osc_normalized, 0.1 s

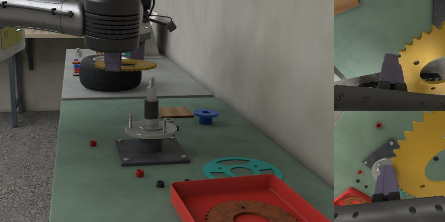R 359 -77 215, 0 0 -100, 34 94 0, 0. L 421 94 215, -1 0 -100, -34 -94 0, 0. Base. Camera 419 -1238 418, 7 96 -27, 100 -6 3

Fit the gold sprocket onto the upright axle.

[0.049, -0.085, 0.030, 0.003, 0.003, 0.019, 1.00, 0.031, -0.078, 0.030, 0.004, 0.002, 0.037, 1.00, 0.000, 0.000, 0.000]
